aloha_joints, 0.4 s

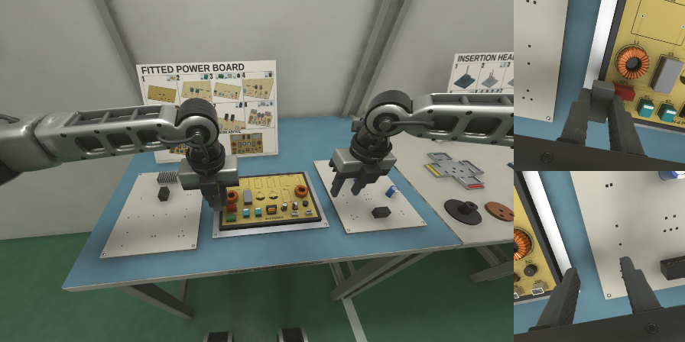R joints 100 57 -109 115 -89 78 -126, 397 -235 73, 0 0 -100, 6 -100 0, 44. L joints 83 31 -89 111 -96 90 -96, 381 79 72, -1 0 -100, 6 -100 0, 20. Torso joints 412. Base. Head -2 46. Camera 121 -3 436, 70 -3 -72, -4 -100 0
[1.451, 0.542, -1.553, 1.941, -1.676, 1.571, -1.682, 0.18, 1.750, 0.990, -1.905, 2.006, -1.560, 1.364, -2.199, 0.40, 0.412, 0.000, 0.000, 0.000, -0.042, 0.798]

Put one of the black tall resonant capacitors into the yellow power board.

[1.460, 0.166, -1.547, 1.584, -1.680, 1.574, -1.665, 0.00, 1.751, 1.212, -1.919, 2.063, -1.602, 1.384, -2.363, 0.40, 0.412, 0.000, 0.000, 0.000, -0.042, 0.797]
